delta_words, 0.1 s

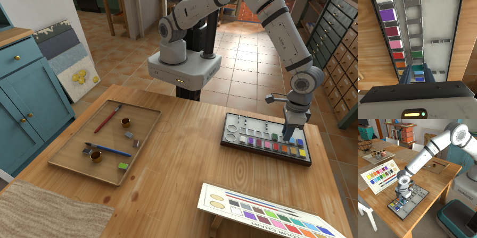R 410 517 452, 9 99 -11, 31 8 95, 29. Camera 574, 1 70 72, 100 -1 0

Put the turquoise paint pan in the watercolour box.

R down 4 close 2
